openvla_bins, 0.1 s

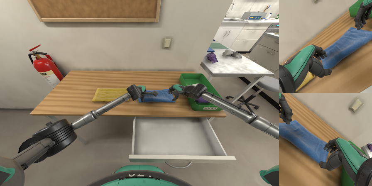R 234 21 671, -12 58 81, -14 -82 56, 47, tips 15 16 124, 21 78 126, 4 78 125, -13 79 121, -27 81 109. L 27 28 666, 13 59 80, -14 81 -57, 47, tips 15 -16 124, 21 -78 126, 4 -78 126, -13 -78 121, -28 -81 109. Base. Head 0 43. Camera 1383, 0 -70 -72

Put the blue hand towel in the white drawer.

128 129 129 130 128 128 125 128 128 128 128 128 128 128 128 128 128 128 128 128 128 128 128 129 129 130 129 129 125 128 128 128 128 128 128 128 128 128 128 128 128 128 128 128 128 128 128 128 128
